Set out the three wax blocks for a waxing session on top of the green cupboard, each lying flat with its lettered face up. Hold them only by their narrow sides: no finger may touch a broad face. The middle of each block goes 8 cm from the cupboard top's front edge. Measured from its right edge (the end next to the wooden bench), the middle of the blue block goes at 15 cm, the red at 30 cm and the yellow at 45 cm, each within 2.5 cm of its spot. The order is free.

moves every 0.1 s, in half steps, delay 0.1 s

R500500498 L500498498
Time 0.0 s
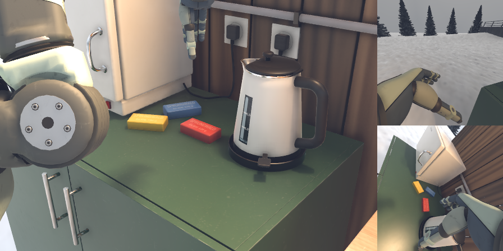C527 R497555431499600500495500600081t513490603i518589604m503590605r489590602e447488386 L299577462544564562579505439080t513510603i518411604m503411605r489410602e335500397

R503504510500500498500t500503501i500497501m500496500r500496500
R506514531501498494500t500505501i500495501m500495500r500495500
R508524556503496490500m500495500r500495500
R511534576504494484500t500504500i500496500m500496500r500496500
R511540591505494481500t500506501i500497501m500498500
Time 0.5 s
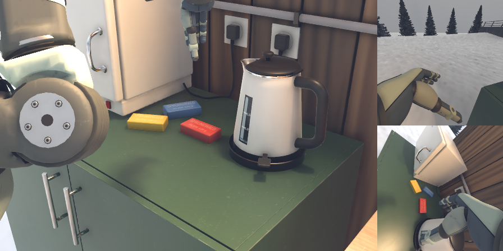C527 R499560443507600501492499600076t513495604i518583605m503584605r490584602e447492393 L299577462545564562579504439080t513510603i518411604m503411605r489410602e335500397

R510544595505494479500t500516501i500492501m500496500
R506544594505492477500t500504501i500498500m500499500
R504544594506490475500t500496499i500502499e481556560
R502546593506490473500
R500548595508490473500
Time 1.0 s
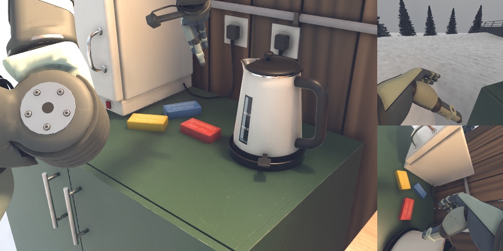C527 R501573470528596507484498599071t513499605i518582605m503582605r490583602e444505409 L299577462544564562579504439080t513510603i518411604m503411605r489410602e335500397

R498548593508492473500
R493550592506492473500t500499500
R483556588506490473500e483562536
R476560583508492473500e490550527
R469566574508492475500e495542519
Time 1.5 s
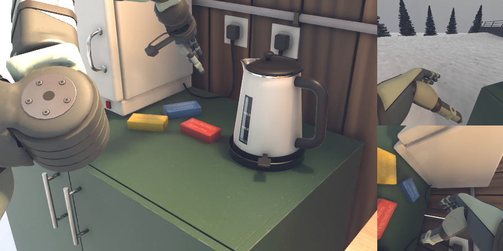C527 R499587493548586514476498597073t512496604i518582605m503582605r490583602e440518418 L299577462544564562579504439080t513510603i518411604m503411605r489410602e335500397

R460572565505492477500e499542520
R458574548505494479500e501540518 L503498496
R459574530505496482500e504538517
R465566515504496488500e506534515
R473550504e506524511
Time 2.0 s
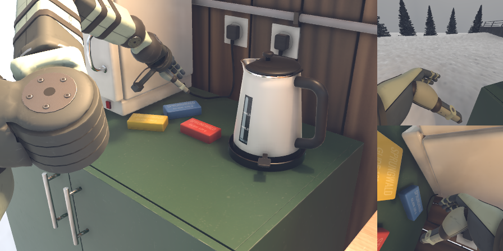C527 R488608508563575521469499595073t512496604i518582605m503582605r490583602e440530423 L299577462545564562579504439080t513510603i518411604m503411605r489410602e335500397

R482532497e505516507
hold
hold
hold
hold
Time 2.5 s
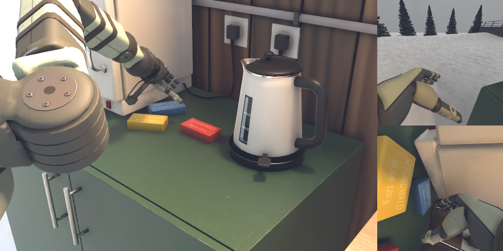C527 R485612508563574522469498595073t512496604i518582605m503582605r490583602e440532424 L299577462545564562579504439080t513510603i518411604m503411605r489410602e335500397

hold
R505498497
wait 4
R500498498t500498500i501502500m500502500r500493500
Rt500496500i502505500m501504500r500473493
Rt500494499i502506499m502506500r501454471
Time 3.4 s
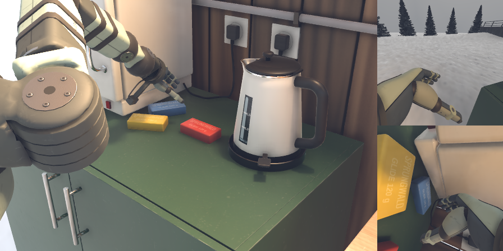C527 R486612508563574522469498595074t512496604i518583605m503582605r490581602e440531424 L299577462545564562579504439080t513510603i518411604m503411605r489410602e335500397

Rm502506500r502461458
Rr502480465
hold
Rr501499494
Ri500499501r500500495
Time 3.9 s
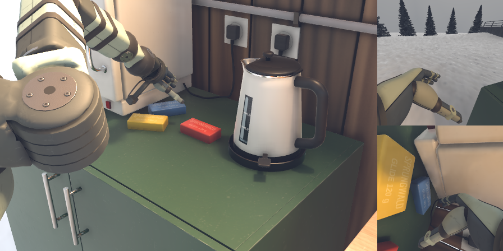C527 R486612508563574522469498595081t512490603i520589604m505590605r492534559e440531424 L299577462545564562579504439080t513510603i518411604m503411605r489410602e335500397

R502498498499500504500t500503501i500493501m500496500
R502496500498500512500t500504501i500493501m500495500
R502492502497498522500t500504501i500496500m500495500
R502490502494498527500t500504501i500501499m500496500
R501490504493498531500t500503500i501503498m500497500
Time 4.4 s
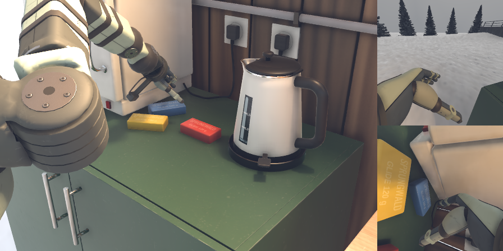C527 R485611508557580521469497595076t512494604i519579607m505585605r492534555e444529424 L299577462545564562579504439080t513510603i518411604m503411605r489410602e335500397

R501494504493498535500i501503498
R501494504492498537500i500504498
R501494504493498535500i500504498
R501496504493498535500t500502500i500507498m500499500
R499498504492498537500t500509501i500504499m500495500r500500499
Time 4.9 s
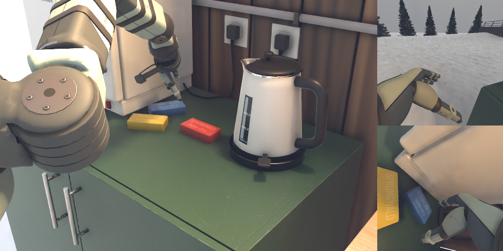C527 R484610510528595516469494595072t513497604i519579607m505582605r492534555e461527425 L299577462545564562579504439080t513510603i518411604m503411605r489410602e335500397

R501498504493498535500t500499500i500504498m499500500r500500501
R501500504493496535500t500497500i500501499m500501500r500500501
R499504504495498534500i501501499
R502504502496498530500i501502499
R500504502496498526500i501503498
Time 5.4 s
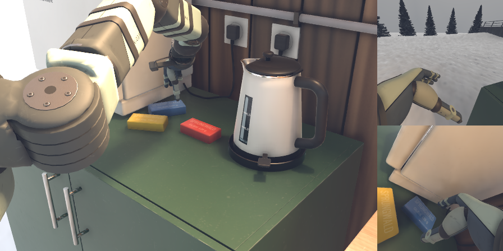C527 R483610512495599509470490595071t512497605i519579607m505582605r492534556e479534425 L299577462545564562579504439080t513510603i518411604m503411605r489410602e335500397

R500506502497500520500i500504498
R498504500498500512500t500505501i500506499m500498500r500500499
Rt501514502i500501500m500493500r500500498
R499498496t501523501i500495501m500489500r500500497
R499498496500500500500t501521500i499492502
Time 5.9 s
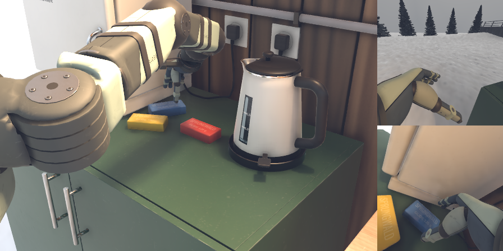C527 R483612513480598506470488595067t513501606i520582606m505579605r492534555e486543424 L300577462544564562579504439080t513510603i518411604m503411605r489410602e335500397

Rt499488498i500503498m500507500r500500501
Ri500507497r500500502
hold
Rt500492499r500500501
Rt500495499i500505498m500503500r500499509
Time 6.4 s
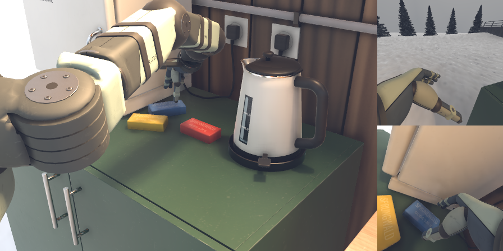C527 R483612513480598506471488595070t512498605i519580607m505582605r492534555e486544424 L300577462544564562579504439080t513510603i518411604m503411605r489410602e335500397

Rt501494499i499508498m499505500r499504528
Rt500494499i499509498m498506500r498531545
Rt500495499i499507498m498505500r497553537
Rr499552518
Rr500529502
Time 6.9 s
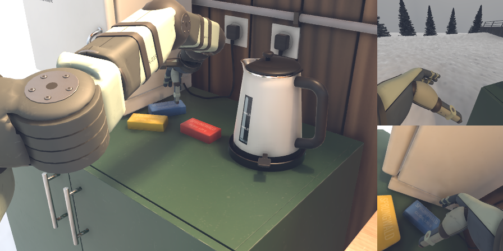C527 R483612513480598506471488595081t512490603i518588604m503589605r489570604e486544424 L300577462544564562579504439080t513510603i518411604m503411605r489410602e335500397

Rr500512498
Rt500501500i500499500r500502499
R494508501t500504501i500496501m500496500r500497499
R487520508t500507501i500493501m500493500r500492500
R482534510t500508501i500493501m500490500r500495500
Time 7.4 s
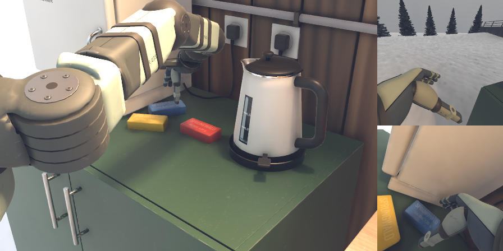C527 R483612513480598507470488595081t512491604i518587605m503588605r489588602e486545425 L300577462544564562579504439080t513510603i518411604m503411605r489410602e335500397

R482540510t500507500i500495500m500496500r500495500
R487540504t500502500m500501500
R492536499t500505501i500498500m500499500r500496500
R494526497t500501500i499500500m500499500r500499500
R499516496t500502500i500498500m500496500r500498500
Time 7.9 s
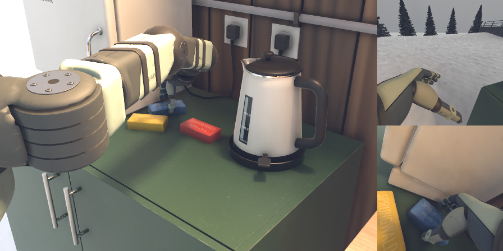C527 R479623516480598506471488595069t513500605i518579605m503582606r489580602e485557426 L299577462544564562579504439080t513510603i518411604m503411605r489410602e335500397

R499508496t500502500i500498500m500500499
Rt500509501i500494501m500498500
Rt500501500i500499500m500498500
Rt500502500i500499500m500498500r500497500
Rt500505500i500498500m500498500r500495500
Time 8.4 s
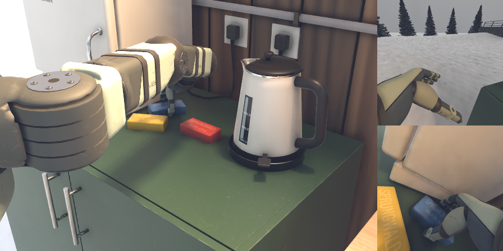C527 R479625516480598506471488595060t513504605i518575606m503578605r489578602e485560425 L299577461544564562579505439080t513510603i518411604m503411605r489410602e335500397

Rt501512500i500493500m500496500r500495500
Rt501514499i500493500m500496500
Rt501513499i500494500m500495500r500497500
R499498496t500511498i500491499m500493499r500494500
R499496496t500511499i500489499r500493500
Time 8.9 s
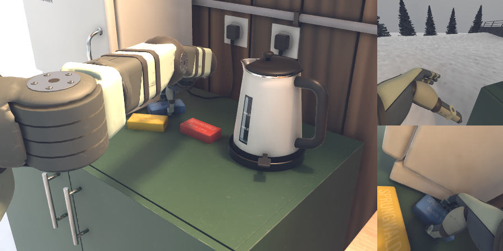C527 R479626516480598506471488595047t513512605i518571606m503572605r489572602e485560425 L299577462544564562579504439080t513510603i518411604m503411605r489410602e335500397

R501482490t500512498i500489499m500495500r500498500
R509462481t500513498r500499500
R515442464t500514498r500499500
R523434443
R529438425
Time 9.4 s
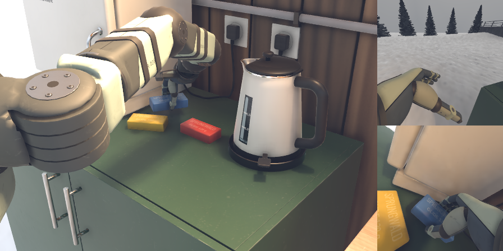C527 R482615509480598507471487595046t513511605i518569605m503570605r489570602e485540424 L300577462544564562579505439080t513510603i518411604m503411605r489410602e335500397

R531452412
R532464404
R531474401
R529482399
R529486399498498500500
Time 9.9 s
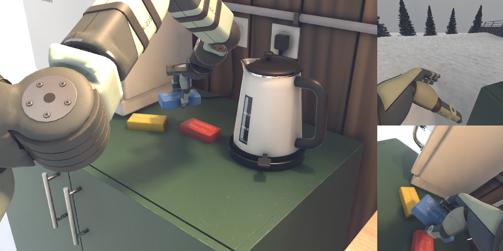C527 R490606487480598507471487595046t513511605i518569605m503570605r489570602e486521417 L300577462545564562579504439080t513510603i518411604m503411605r489410602e335500397

R529490399498490500500
R527496399498484500500e522482475
R527500399498480502500e526490477
R527500399498476502500
R527502399500474500500
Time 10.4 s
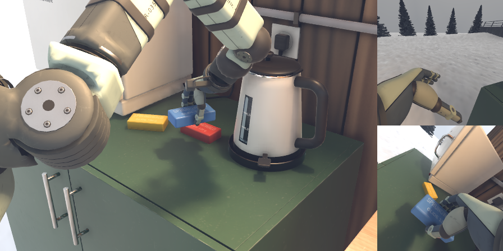C527 R498605460479598504459488590046t513511605i518569605m503570605r489570602e491512408 L300577462544564562579504439080t513510603i518411604m503411605r489410602e335500397

R525504399500474500500
R525506399498474500500
R523510398498474500500e541502466
R519518400498474500500e546504460
R516526403498474500500e544510464
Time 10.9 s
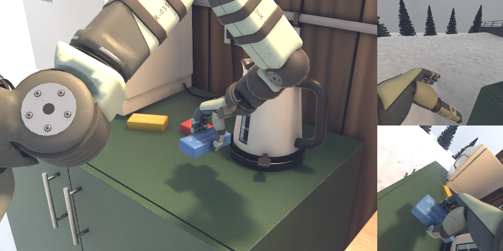C527 R505608429479598498437488576046t513511605i518569605m503570605r489570602e504512397 L300577462544564562579504439080t513510603i518411604m503411605r489410602e335500397

R508536420500478500500e533522483
R499546439500484500500
R489546466498488500500
R485538492498492500500
R488524502500496500500
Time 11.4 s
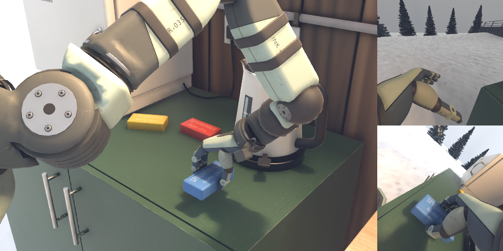C527 R505619416479598495426488566046t513511605i518569605m503570605r489570602e510519397 L300577462544564562579504439080t513510603i518411604m503411605r489410602e335500397

hold
R498498498
hold
hold
hold
R498498500
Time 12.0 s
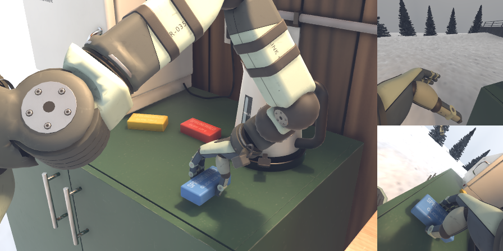C527 R504620417479598495426488566046t513511605i518569605m503570605r489570602e511520397 L300577462544564562579505439080t513510603i518411604m503411605r489410602e335500397

R496498499
hold
hold
R501506496
R503516496
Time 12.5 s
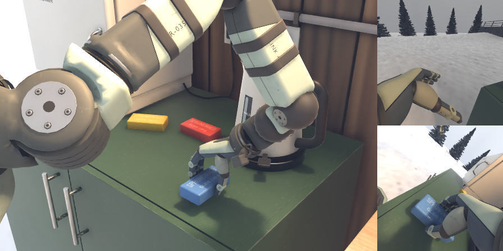C527 R504621417479598495426488566046t513511605i518569605m503570605r489570602e510520398 L300577462544564562579505439080t513510603i518411604m503411605r489410602e335500397

R503518496
R503516496
R501512496
R499508496t501511499i499493500
R498504498t500504500i500498500m500499500r500499500
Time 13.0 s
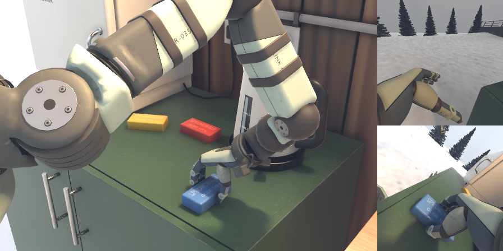C527 R505625416479598495426488566046t513511605i518569605m503570605r489570602e513524398 L300577462544564562579505439080t513510603i518411604m503411605r489410602e335500397

Rt500499500i501500500m500501500r500501500
Ri500501500
R500498498t500499500m500501500r500501500
R500484500t500498500i500501500m500501500r500501500
R495464505t500497500i500503500m500503500r500503500
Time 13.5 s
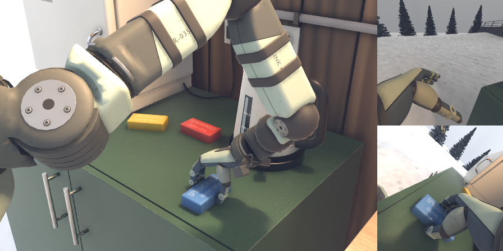C527 R505624416479598495426488566050t513509605i518571606m503572605r489572602e512523398 L300577462544564562579504439080t513510603i518411604m503411605r489410602e335500397

R488446525497508504500t500491500i500506500m500506500r500507500
R481436546495518509500t500488500i500509500m500509500r500510500
R476444567494526513500t500489500i500508500m500509500r500509500
R472458581494530515500t500494500m500505500r500505500
R471474585493532517500t500499500r500501500
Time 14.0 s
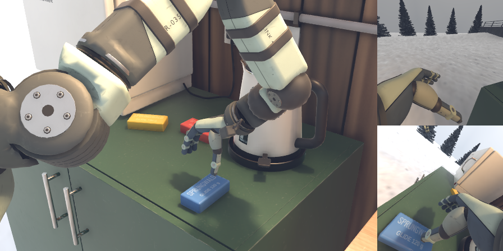C527 R499610431470595495440485579074t513496605i518582606m503582605r489583602e507514396 L299577462544564562579504439080t513510603i518411604m503411605r489410602e335500397

R472484583495534518500
R472490579495534518500
R473494575493534517500
R473496575494534515500
R473498575494532515500
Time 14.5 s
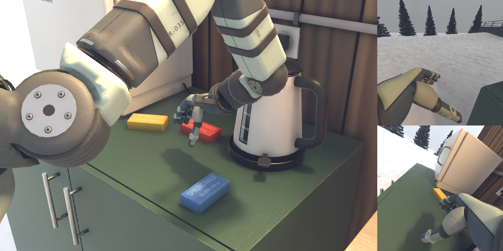C527 R492608451455589500467483593073t513497605i518582606m503582605r489583602e507515398 L300577462544564562579505439080t513510603i518411604m503411605r489410602e335500397

R473500577493532517500
R472502579493534517500
R470502580494534515500
R468502582496532516500
R470506580496530516500
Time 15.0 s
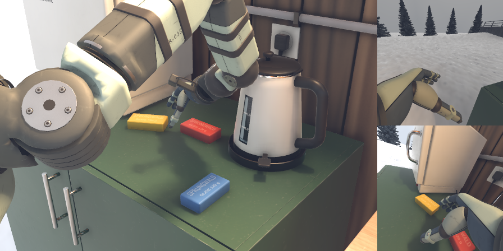C527 R484608474443582510500488599073t513497605i518582606m503582605r489583602e504520404 L300577462544564562579505439080t513510603i518411604m503411605r489410602e335500397

R473510575496526514500
R477510561497520510500
R481510544497514506500
R491506523500508502500
hold
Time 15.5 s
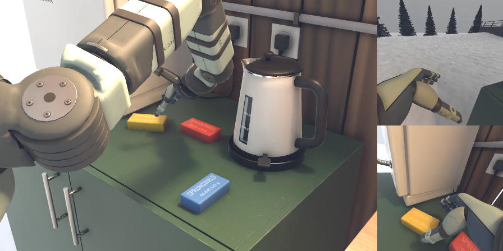C527 R477611492438576518520492598073t513497605i518582606m503582605r489583602e499526412 L300577462544564562579504439080t513510603i518411604m503411605r489410602e335500397

hold
R499498496500500500500
R496500497
R485508504
R475518508500502500500m500499500r500499500
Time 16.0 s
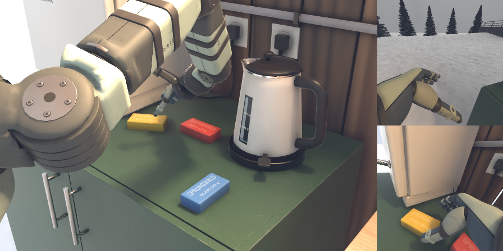C527 R476612492438576519520492598073t513497605i518582606m503582605r489583602e498527413 L300577462544564562579505439080t513510603i518411604m503411605r489410602e335500397

R466530509t500501500m500500499
R464540509500502500500t500506501i500497501m500498500r500497500
R473542506t500502500i500498500m500498500r500498500
R481536503t500503499i500497499m500496500r500496500
R488526500
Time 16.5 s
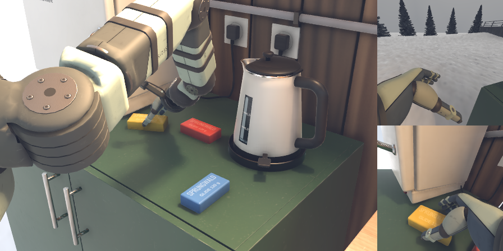C527 R469621495439576520522493597067t513500605i518580606m503580605r489580602e494533418 L299577462544564562579504439080t513510603i518411604m503411605r489410602e335500397

R494518499t500500499m500499500
R498508498t500505500i500497500m500497500
Rt499500500i500498500m500499500
Ri500499500
Rt500502500i500497500m500498500r500498500
Rt500507500i500494500m500495500r500495500
Rt500510500i500491500m500491500r499492500
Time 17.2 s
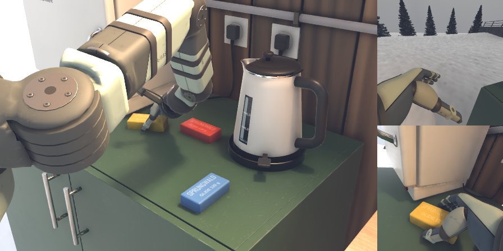C527 R468624495439576520522492597060t513503604i518575605m503576605r490578602e493537420 L300577462544564562579504439080t513510603i518411604m503411605r489410602e335500397

Rt500510500i500494500m500490500r499489500
Rt500499500i500494500m500495500r499488500
Rt500501500i500499500m500501500
Rt501507500i500497500m500499500r499495500
Rt501515499i500495500m500498500r499498500
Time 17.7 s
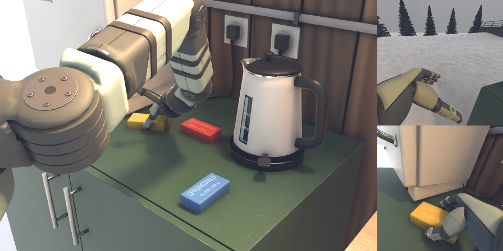C527 R468624495439576520522491597049t512508604i518569605m503569605r490569602e493537420 L299577462544564562579504439080t513510603i518411604m503411605r489410602e335500397

R501500494t501517498i500492499m500496499
R497480490t501515498
R492458483500502500500t501515498i500490499m500494499r499500500
R475444462500508500500
R459446437500516502500m500495499
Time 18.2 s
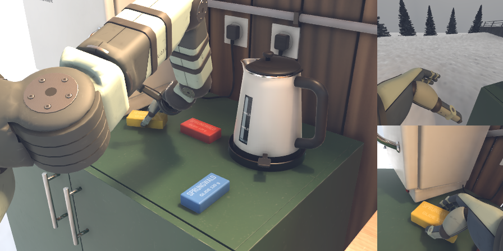C527 R467620494439576520522492597046t513511605i518569605m503569605r489569602e493532418 L300577462544564562579504439080t513510603i518411604m503411605r489410602e335500397

R445466419500522502500r500498500
R440490410500522500500
R444508417500520498500
R452518430500516500500
R467528451500510502500
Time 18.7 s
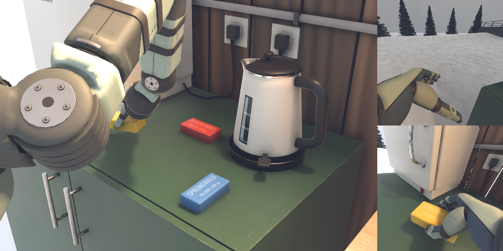C527 R453614474444576531540492591045t512511605i518569605m503568605r489569602e489517413 L299577461545564562579504439080t513510603i518411604m503411605r489410602e335500397

R482532469500506500500
R494520485500502500500
hold
hold
R500498498
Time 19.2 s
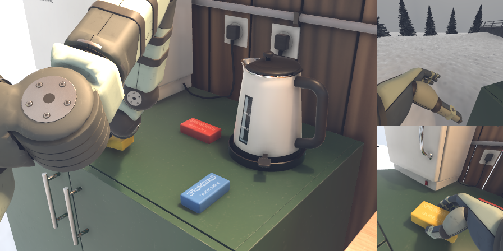C527 R448620466445576534545492589045t512511605i518569605m503568605r489569602e486521417 L299577462544564562579504439080t513510603i518411604m503411605r489410602e335500397

hold
R498508498
R498516498
R498518498
R498518498
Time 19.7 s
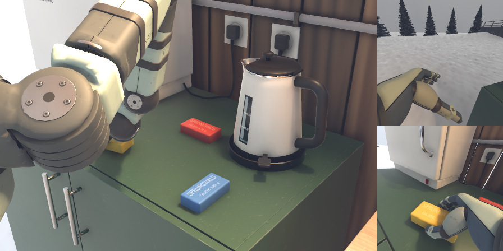C527 R448622466445576534545492589045t512511605i518569605m503568605r489569602e486523418 L299577462544564562579504439080t513510603i518411604m503411605r489410602e335500397

R498512498
R500508498t501511499i499493500m500497500
Rt500504500i500498500m500499500r499500500
R501508496t500499500i500501500m500501500r499501500
hold
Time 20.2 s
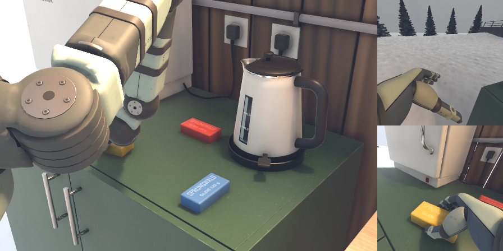C527 R448624467445576535545491589048t513509605i518570605m503569605r490568601e485526419 L299577461545564562579504439080t513510603i518411604m503411605r489410602e335500397

R501502496t500499500i500501500m500501500r499502501
R503488496i500501500m500501500
R506470499t500497500i500503500m500503500r499505501
R520444503498502500500t500493500i500506500m500506500r500507500
R538430506499506496500t500489500i500509500m500509500r500509500
R563438509497512493500t500490500i500509500m500510500r500509500
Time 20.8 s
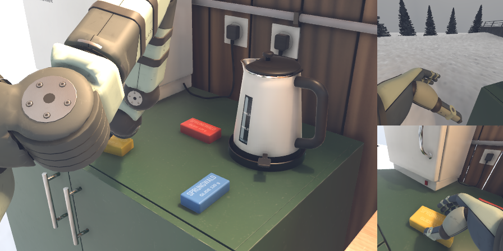C527 R449618467446577534545492589055t513506605i518573605m503573605r489573602e486519415 L299577462544564562579504439080t513510603i518411604m503411605r489410602e335500397

R585454516495516493500t500494500
R596474522493518491500
R600490523493518491500
R602498523494518489500
R600502521496518489500
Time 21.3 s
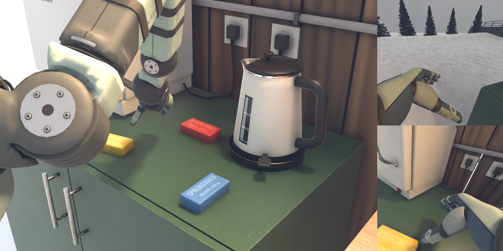C527 R472608472456582537557493582074t513496605i518582605m503582605r489582602e490508405 L299577462545564562579504439080t513510603i518411604m503411605r489410602e335500397

R590506517495516491500
R581510516497512493500
R563512513499508496500
R547514509
R526508504
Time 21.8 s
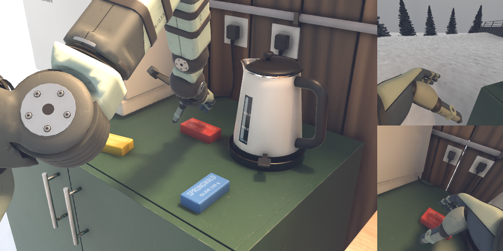C527 R496610478467586539566492575074t513496605i518582605m503582605r489582602e495511405 L300577462544564562579504439080t513510603i518411604m503411605r489410602e335500397

hold
hold
hold
hold
R505510507
